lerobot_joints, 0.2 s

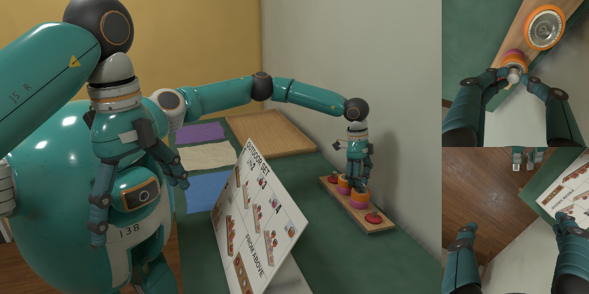R joints 107 58 -48 108 119 -114 -7, 347 -133 412, 1 1 -100, 0 100 1, 126, tips 0 -75 146, 12 74 147, -12 74 147. L joints 63 83 -64 68 -79 68 72, 507 553 105, 18 -5 -98, 26 97 0, 18, tips 0 17 146, 12 -18 146, -12 -18 147. Torso joints 481. Base. Camera 663 -354 667, -55 72 -43, 82 57 -9
{"right_j1.pos": 107.3, "right_j2.pos": 58.5, "right_j3.pos": -48.4, "right_j4.pos": 107.8, "right_j5.pos": 119.0, "right_j6.pos": -114.3, "right_j7.pos": -6.6, "right_grip.pos": 100, "right_thumb_x.pos": 0.0, "right_thumb_y.pos": -74.9, "right_thumb_z.pos": 145.6, "right_index_x.pos": 11.5, "right_index_y.pos": 73.6, "right_index_z.pos": 146.7, "right_middle_x.pos": -11.5, "right_middle_y.pos": 73.6, "right_middle_z.pos": 146.7, "left_j1.pos": 63.2, "left_j2.pos": 83.4, "left_j3.pos": -64.3, "left_j4.pos": 67.7, "left_j5.pos": -79.0, "left_j6.pos": 68.2, "left_j7.pos": 72.3, "left_grip.pos": 14, "left_thumb_x.pos": 0.0, "left_thumb_y.pos": 16.9, "left_thumb_z.pos": 145.5, "left_index_x.pos": 11.5, "left_index_y.pos": -17.9, "left_index_z.pos": 145.6, "left_middle_x.pos": -11.5, "left_middle_y.pos": -18.5, "left_middle_z.pos": 147.5, "t1.pos": 480.7, "forward.pos": 0.0, "left.pos": 0.0, "turn_left.pos": 0.0}

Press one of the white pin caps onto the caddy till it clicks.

{"right_j1.pos": 107.3, "right_j2.pos": 58.4, "right_j3.pos": -48.4, "right_j4.pos": 107.8, "right_j5.pos": 118.9, "right_j6.pos": -114.3, "right_j7.pos": -6.7, "right_grip.pos": 100, "right_thumb_x.pos": 0.0, "right_thumb_y.pos": -74.9, "right_thumb_z.pos": 145.6, "right_index_x.pos": 11.5, "right_index_y.pos": 73.6, "right_index_z.pos": 146.8, "right_middle_x.pos": -11.5, "right_middle_y.pos": 73.6, "right_middle_z.pos": 146.8, "left_j1.pos": 63.1, "left_j2.pos": 83.3, "left_j3.pos": -64.3, "left_j4.pos": 67.6, "left_j5.pos": -79.0, "left_j6.pos": 68.2, "left_j7.pos": 72.2, "left_grip.pos": 23, "left_thumb_x.pos": 0.0, "left_thumb_y.pos": 24.9, "left_thumb_z.pos": 145.5, "left_index_x.pos": 11.5, "left_index_y.pos": -24.9, "left_index_z.pos": 146.6, "left_middle_x.pos": -11.5, "left_middle_y.pos": -24.5, "left_middle_z.pos": 147.5, "t1.pos": 480.7, "forward.pos": 0.1, "left.pos": 0.0, "turn_left.pos": 0.0}
